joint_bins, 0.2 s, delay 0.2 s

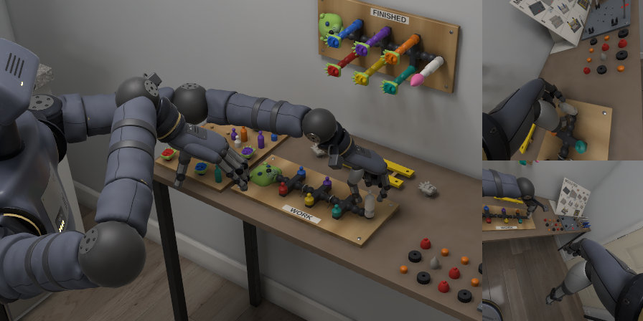R joints 125 36 -81 117 92 -97 81, 433 -88 325, 0 0 -100, 100 0 0, 96, tips 15 -12 123, 21 106 124, 4 106 125, -13 107 122, -28 104 102. L joints 84 16 -80 49 58 -61 38, 771 131 74, 2 -1 -100, -100 0 -2, 18, tips 14 -25 124, 17 -70 126, 7 -44 67, -10 -42 58, -21 -40 53. Torso joints 584. Base. Camera 485 -1261 1205, 1 81 -58, 100 -5 -7

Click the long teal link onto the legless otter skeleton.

127 128 127 129 127 128 129 255 128 128 128 128 128 128 128 128 128 128 128 128 128 128 128 133 146 123 158 131 120 140 32 128 122 127 128 133 127 127 129 129 128 129 130 128 128 128 130 128 128 128
